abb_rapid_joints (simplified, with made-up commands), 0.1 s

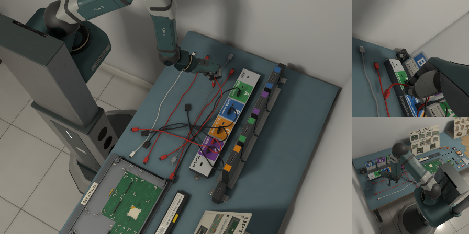R joints 66 53 127 -54 -10, 269 -445 99, 2 -30 -95, 52 -81 26, 0, tips 14 41 125, 17 51 125, 7 45 63. Torso joints 768. Base. Camera -477 -795 1431, 36 27 -89, 48 -87 -7
MoveAbsJ [65.9,53.3,127.4,-53.5,-10.4], v10, fine, tool0;
g_MoveTo 0.0;
Set_thumb [14.2,41.5,124.9];
Set_index [16.7,50.8,125.4];
Set_middle [6.6,45.0,62.6];
Set_torso [768.5];
Set_base [0.0,0.0,0.0];

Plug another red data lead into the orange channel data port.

MoveAbsJ [65.6,53.3,128.4,-54.2,-0.9], v60, fine, tool0;
Set_thumb [15.7,53.8,120.6];
Set_index [18.5,38.7,121.7];
Set_middle [6.6,45.0,62.5];
